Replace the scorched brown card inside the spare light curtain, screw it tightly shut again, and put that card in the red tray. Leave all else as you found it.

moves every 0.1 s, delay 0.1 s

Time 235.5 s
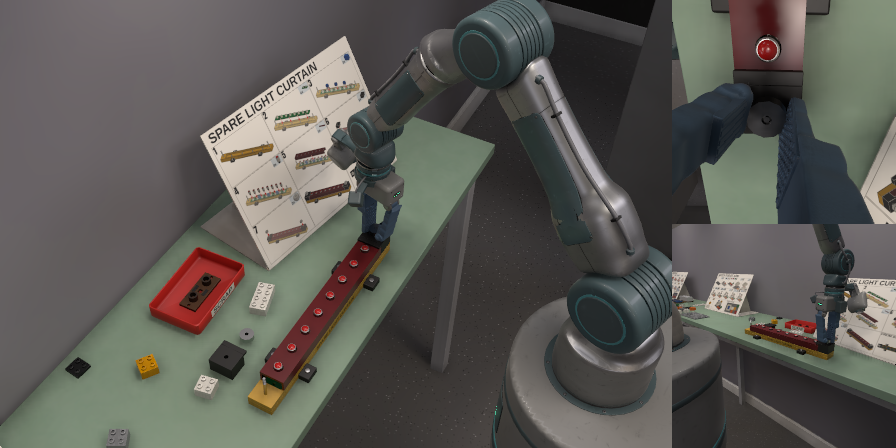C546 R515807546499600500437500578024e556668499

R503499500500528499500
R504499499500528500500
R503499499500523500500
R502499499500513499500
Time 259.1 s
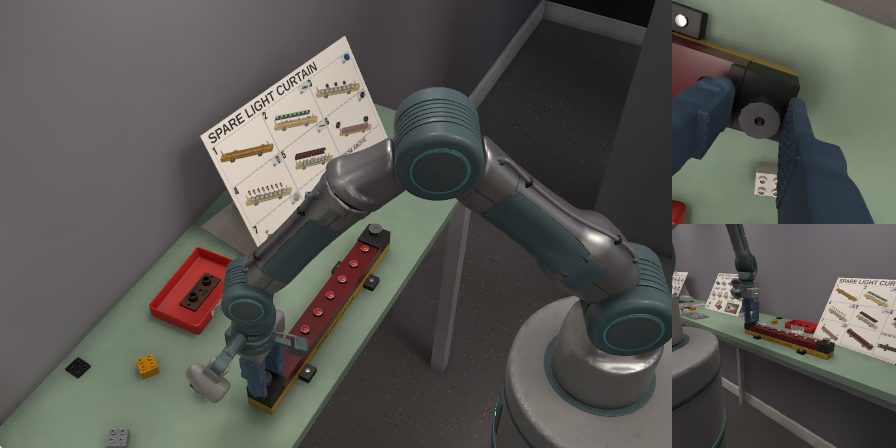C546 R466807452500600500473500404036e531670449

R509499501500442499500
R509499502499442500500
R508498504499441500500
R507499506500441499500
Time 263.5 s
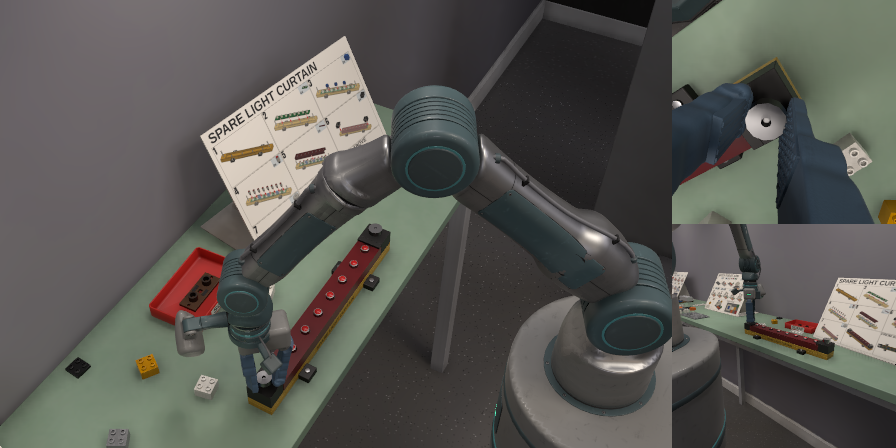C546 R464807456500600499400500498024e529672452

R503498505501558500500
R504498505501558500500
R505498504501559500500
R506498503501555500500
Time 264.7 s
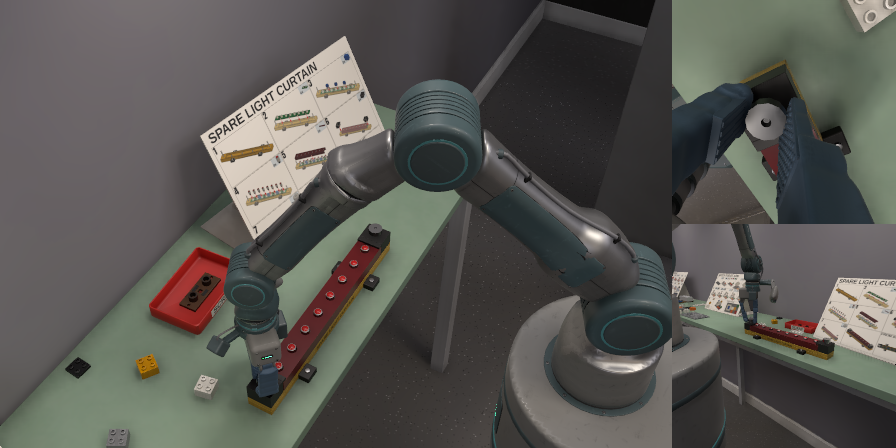C546 R466807459500600500469500595024e530671453

hold
hold
R501498501
R500498502500495500500
R498498501500476500500
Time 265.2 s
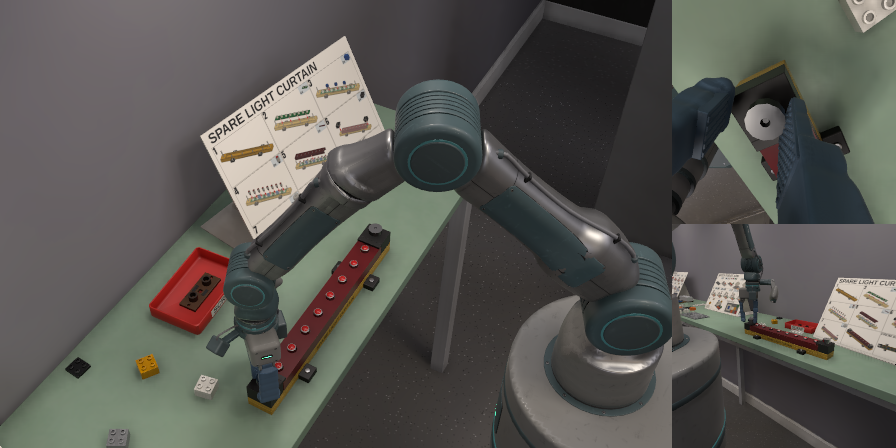C546 R466807459500600500468500595036e530671453

R496499499500455500500
R495499496500444500500
R496499494500442500500
R498498493500441500500
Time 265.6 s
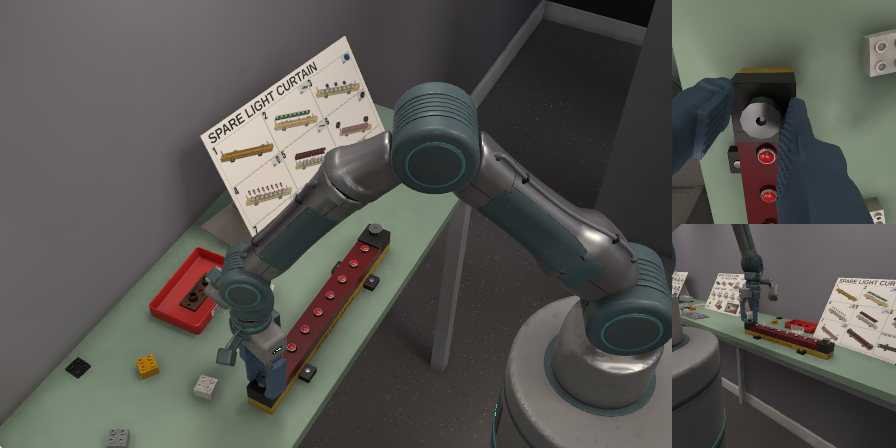C546 R464807458500600500424500565036e529672452

R500498493500441500500
R501498493500441500500
R502499493500442500500
R504499493499442500500
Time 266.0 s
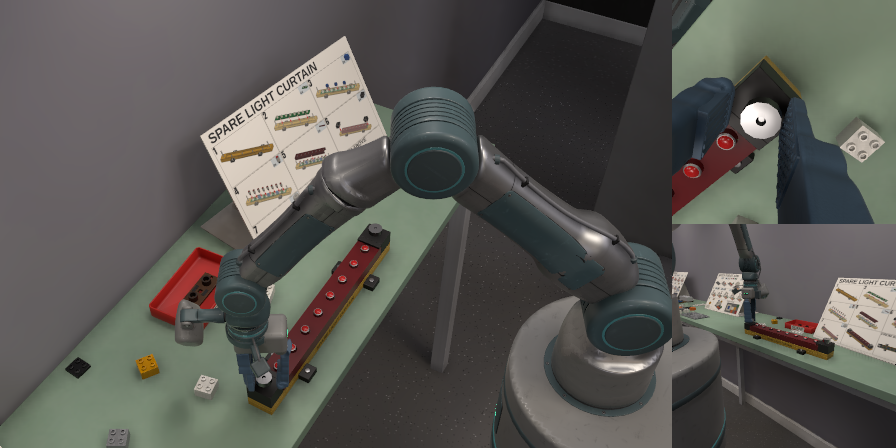C546 R463807455500600501401500486036e529672451

R506499494499442500500
R507498495500442500500
R508499496500442500500
R509499498500441499500
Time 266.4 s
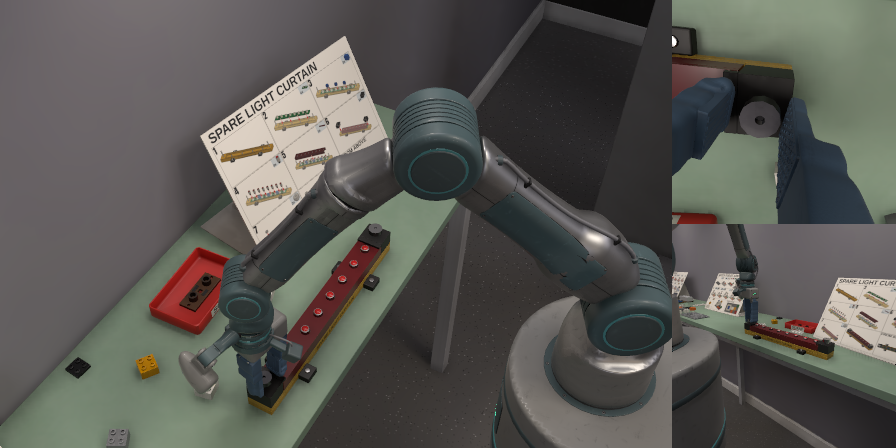C546 R465807453500600500444500417036e530671449

R509499500500441499500
R509498501499442500500
R509498503499442500500
R509498505500442499500
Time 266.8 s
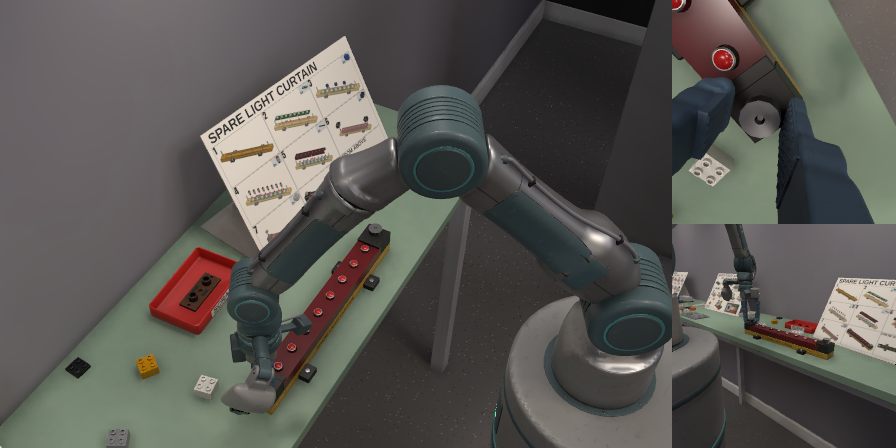C546 R468807452499600500535500406036e532669449

R508499505500442499500
R505499506500441500500
R504499508500441500500
R503499509500442500500
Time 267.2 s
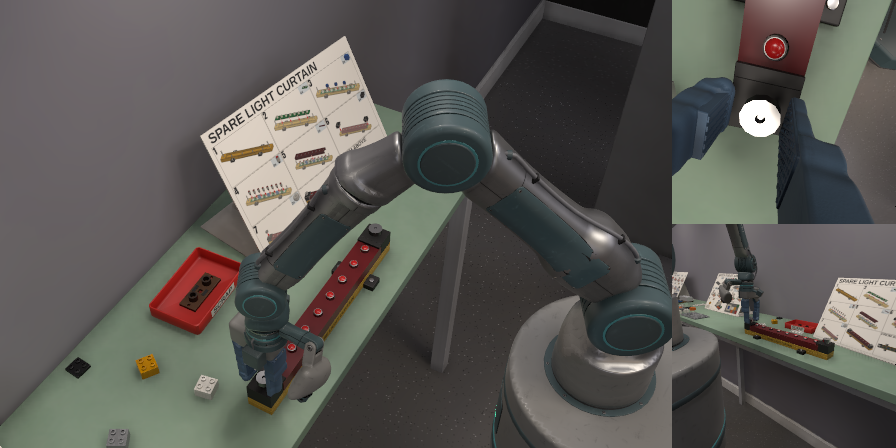C546 R471807454499600500594500465036e532669451

R502498508500442499500
R500498508500442500500
R498499507500441500500
R497499507501441500500
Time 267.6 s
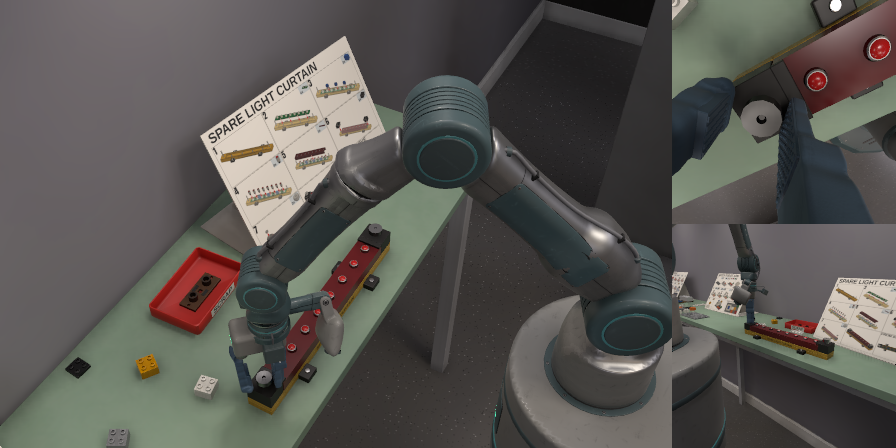C546 R471807457500600500593500537036e532669452

R496499505501446500500
R496498502500466500500
R498499499500487500464
hold
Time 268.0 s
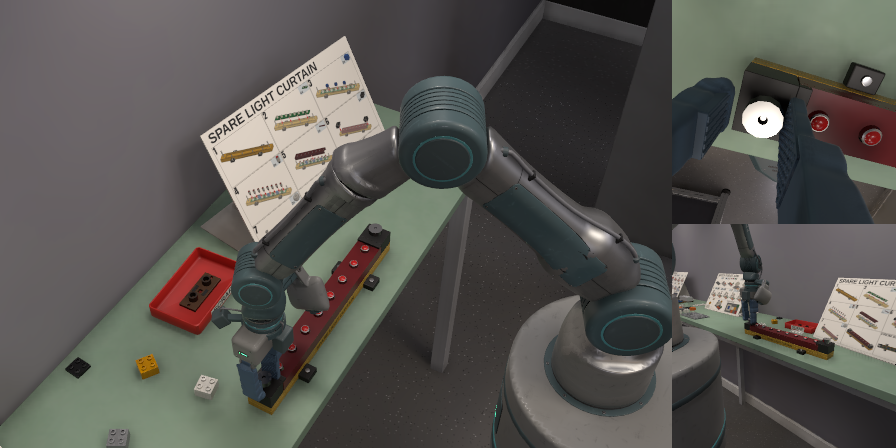C546 R469807459500600500546500589036e531670453

hold
hold
R502498500500504500500
R503498498500523501500
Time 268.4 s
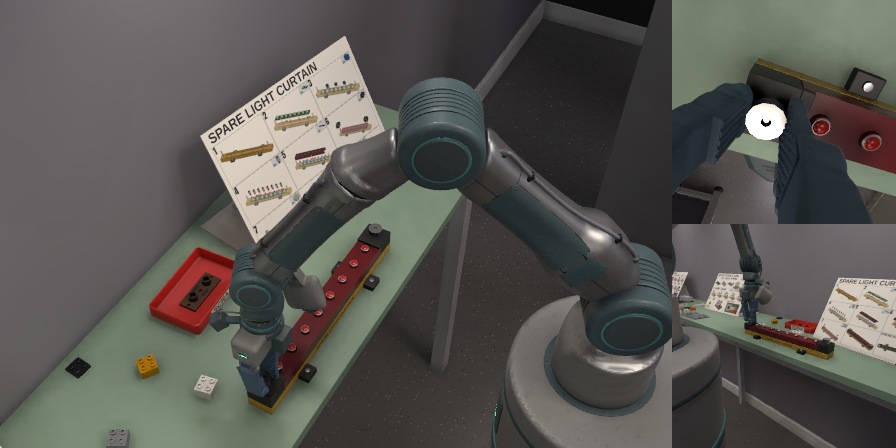C546 R468807459500600501544499590024e531670453

R505498497500545501500
R505498495499556501500
R504498495499558501500
R503498494499558501500
